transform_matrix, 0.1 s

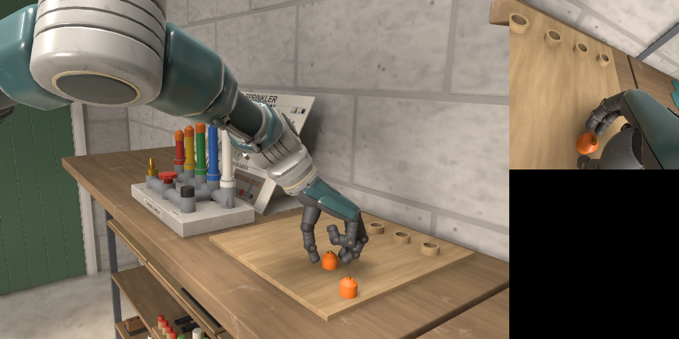R 8 -705 31, 0 1 -100, -18 -98 -1, 34, tips 15 22 124, 24 71 125, 6 71 125, -10 40 66, -21 39 60. Base. Camera -563 -398 322, 93 -29 -23, -30 -95 0
matrix: 0.984 -0.178 0.001 0.008 -0.178 -0.984 0.005 -0.705 0.000 -0.005 -1.000 0.031; gripper: 0.034; thumb: 0.015 0.022 0.124; index: 0.024 0.071 0.125; middle: 0.006 0.071 0.125; ring: -0.010 0.040 0.066; little: -0.021 0.039 0.060
base: 0.000 0.000 0.000

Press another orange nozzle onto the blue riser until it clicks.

matrix: 0.984 -0.178 0.002 0.009 -0.178 -0.984 0.004 -0.705 0.001 -0.005 -1.000 0.029; ring: -0.010 0.040 0.065
